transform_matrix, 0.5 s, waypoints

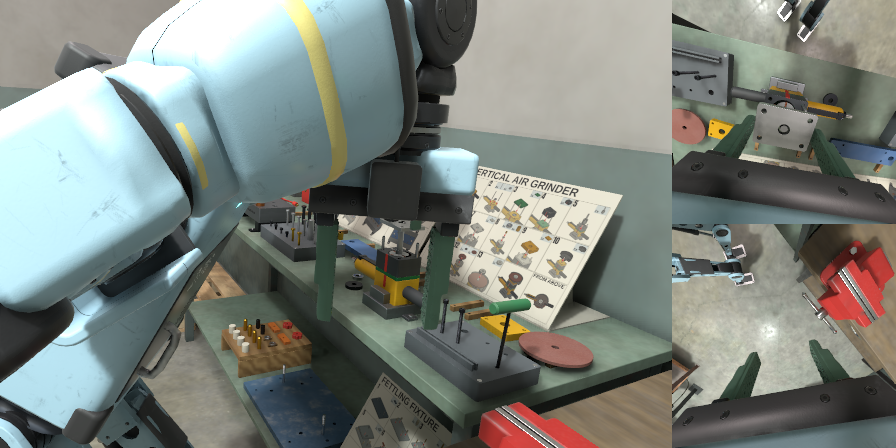R 344 -382 258, -1 -1 -100, 100 0 -1, 68. L 428 228 191, 1 0 -100, -49 87 0, 77. Base. Camera 314 -738 407, -2 97 -24, 100 3 7
right matrix: 0.004 1.000 -0.005 0.344 1.000 -0.004 -0.007 -0.382 -0.007 -0.005 -1.000 0.258; gripper: 0.068
left matrix: -0.873 -0.488 0.006 0.428 -0.488 0.873 0.000 0.228 -0.005 -0.003 -1.000 0.191; gripper: 0.077
base: 0.000 0.000 0.000

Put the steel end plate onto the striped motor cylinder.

right matrix: 0.004 1.000 -0.005 0.345 1.000 -0.004 -0.007 -0.382 -0.007 -0.005 -1.000 0.258
left matrix: -0.873 -0.488 0.005 0.427 -0.488 0.873 0.001 0.228 -0.005 -0.002 -1.000 0.168; gripper: 0.068
base: 0.000 0.001 0.000
